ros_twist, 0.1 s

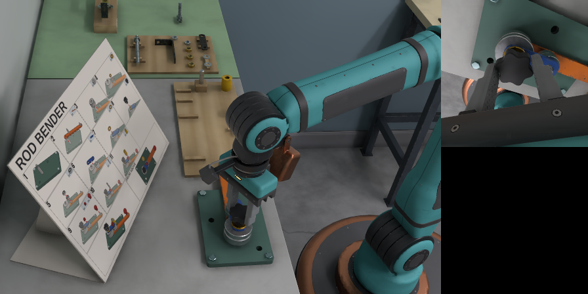R 497 272 93, 0 0 -100, 75 -66 0, 41. Camera 517 1015 899, 4 -75 -66, -99 -12 9

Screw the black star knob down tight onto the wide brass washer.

twist: {linear: {x: -0.004, y: 0.000, z: -0.004}, angular: {x: 0.00, y: 0.00, z: 1.36}}
gripper: {position: 0.053}
